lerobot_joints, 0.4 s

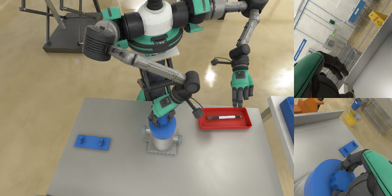R joints 126 14 -121 86 -77 103 -30, 504 -111 258, 1 0 -100, 0 -100 0, 34, tips 16 23 124, 25 72 125, 6 72 125, -10 41 57, -22 41 52. L joints 89 86 -91 132 26 -29 43, 516 223 251, 58 0 -82, -68 56 -48, 32, tips 15 -23 125, 24 -70 125, 6 -70 125, -10 -40 66, -22 -39 59. Torso joints 246. Base. Camera 775 -201 870, -55 8 -83, 26 96 -8
{"right_j1.pos": 126.4, "right_j2.pos": 13.9, "right_j3.pos": -121.0, "right_j4.pos": 86.5, "right_j5.pos": -77.0, "right_j6.pos": 103.4, "right_j7.pos": -29.6, "right_grip.pos": 36, "right_thumb_x.pos": 16.2, "right_thumb_y.pos": 22.9, "right_thumb_z.pos": 123.9, "right_index_x.pos": 24.6, "right_index_y.pos": 71.8, "right_index_z.pos": 125.0, "right_middle_x.pos": 6.0, "right_middle_y.pos": 72.4, "right_middle_z.pos": 124.8, "right_ring_x.pos": -9.7, "right_ring_y.pos": 41.4, "right_ring_z.pos": 56.8, "right_little_x.pos": -21.7, "right_little_y.pos": 40.6, "right_little_z.pos": 51.7, "left_j1.pos": 88.6, "left_j2.pos": 85.8, "left_j3.pos": -91.0, "left_j4.pos": 132.3, "left_j5.pos": 26.5, "left_j6.pos": -29.0, "left_j7.pos": 42.5, "left_grip.pos": 33, "left_thumb_x.pos": 14.8, "left_thumb_y.pos": -23.2, "left_thumb_z.pos": 124.7, "left_index_x.pos": 24.0, "left_index_y.pos": -70.4, "left_index_z.pos": 125.1, "left_middle_x.pos": 6.3, "left_middle_y.pos": -70.2, "left_middle_z.pos": 124.9, "left_ring_x.pos": -9.8, "left_ring_y.pos": -40.2, "left_ring_z.pos": 65.9, "left_little_x.pos": -21.5, "left_little_y.pos": -39.3, "left_little_z.pos": 59.5, "t1.pos": 246.0, "forward.pos": 0.0, "left.pos": 0.0, "turn_left.pos": 0.0}

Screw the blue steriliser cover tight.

{"right_j1.pos": 118.6, "right_j2.pos": 9.1, "right_j3.pos": -120.3, "right_j4.pos": 64.0, "right_j5.pos": -57.6, "right_j6.pos": 114.5, "right_j7.pos": 1.7, "right_grip.pos": 20, "right_thumb_x.pos": 20.4, "right_thumb_y.pos": 62.9, "right_thumb_z.pos": 106.9, "right_index_x.pos": 21.6, "right_index_y.pos": 49.8, "right_index_z.pos": 118.0, "right_middle_x.pos": 5.0, "right_middle_y.pos": 51.4, "right_middle_z.pos": 116.8, "right_ring_x.pos": -10.7, "right_ring_y.pos": 42.4, "right_ring_z.pos": 55.8, "right_little_x.pos": -21.6, "right_little_y.pos": 41.3, "right_little_z.pos": 51.0, "left_j1.pos": 88.6, "left_j2.pos": 85.9, "left_j3.pos": -91.0, "left_j4.pos": 132.4, "left_j5.pos": 26.5, "left_j6.pos": -29.0, "left_j7.pos": 42.5, "left_grip.pos": 33, "left_thumb_x.pos": 14.9, "left_thumb_y.pos": -23.3, "left_thumb_z.pos": 124.7, "left_index_x.pos": 24.0, "left_index_y.pos": -70.3, "left_index_z.pos": 125.2, "left_middle_x.pos": 6.3, "left_middle_y.pos": -70.7, "left_middle_z.pos": 125.1, "left_ring_x.pos": -9.9, "left_ring_y.pos": -40.1, "left_ring_z.pos": 65.3, "left_little_x.pos": -21.5, "left_little_y.pos": -38.9, "left_little_z.pos": 59.7, "t1.pos": 245.8, "forward.pos": 0.0, "left.pos": 0.1, "turn_left.pos": 0.0}
